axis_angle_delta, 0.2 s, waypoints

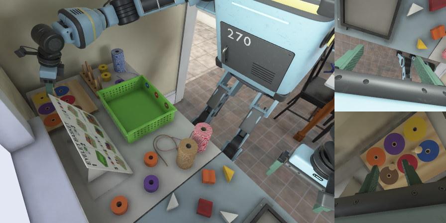R 664 -466 817, 29 -13 -95, -44 -90 -1, 50. L 358 332 867, 0 0 -100, 0 -100 0, 110. Base. Camera 726 223 1327, -48 -46 -75, -73 68 6

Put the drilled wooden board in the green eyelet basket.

right position: 0.0 0.0 -1.2; gripper: 4.9
left position: 0.0 0.0 0.0
base: 0.0 0.0 0.0
